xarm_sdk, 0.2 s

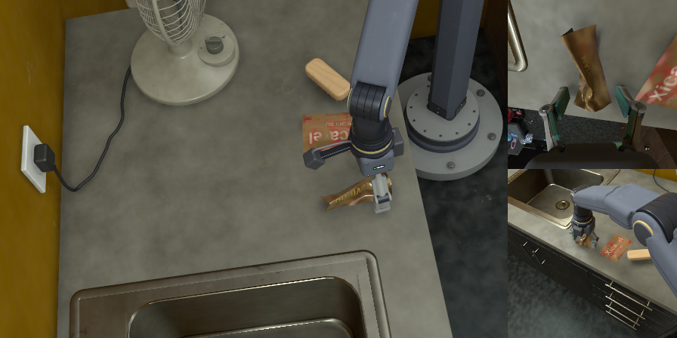R 645 217 14, 6 7 -100, -60 -79 -9, 76. Camera 1110 552 1171, -28 -39 -88, -63 76 -14
arm.set_servo_cartesian([645.5, 217.1, 14.2, -174.9, -0.2, -37.1])
arm.set_gripper_position(669)

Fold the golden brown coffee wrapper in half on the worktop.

arm.set_servo_cartesian([645.4, 216.6, 11.2, -174.9, -0.1, -37.4])
arm.set_gripper_position(538)
